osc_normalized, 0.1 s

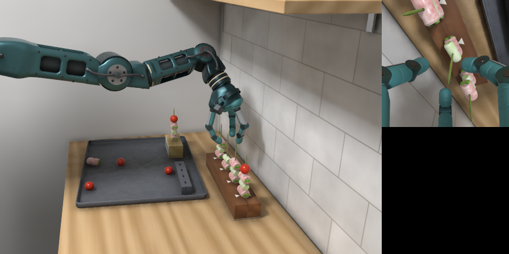R 730 63 150, 15 -1 -99, -49 87 -8, 48, tips 0 -33 152, 28 16 153, -28 16 153. Base. Camera 355 -980 587, 22 91 -35, 97 -24 1

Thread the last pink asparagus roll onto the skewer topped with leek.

[-0.017, 0.027, 0.090, 0.000, -0.001, 0.029, 0.34, 0.000, 0.000, 0.000, 0.000, 0.000, 0.000, 0.000, 0.000, 0.000, 0.000, 0.000, 0.000]
